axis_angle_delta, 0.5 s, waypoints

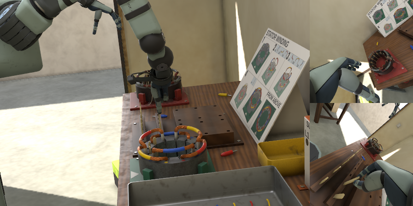R 423 -234 114, -2 0 -100, 32 95 -1, 0, tips 12 31 104, 13 50 106, 6 36 61, -8 34 54. L 424 234 298, 1 0 -100, -100 0 -1, 81, tips 13 10 103, 18 -89 104, 3 -89 105, -11 -90 102. Base. Camera -48 -1507 574, 32 89 -31, 92 -37 -10

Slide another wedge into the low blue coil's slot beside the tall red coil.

right position: -0.7 -2.5 8.0; rotation: -0.01 0.00 -1.00 12.3; gripper: 0.0; thumb: 0.0 0.0 0.0; index: 0.0 -0.1 0.0; middle: 0.0 0.0 0.0; ring: 0.0 0.0 0.0
left position: 0.0 0.0 0.0
base: 0.0 0.0 0.0
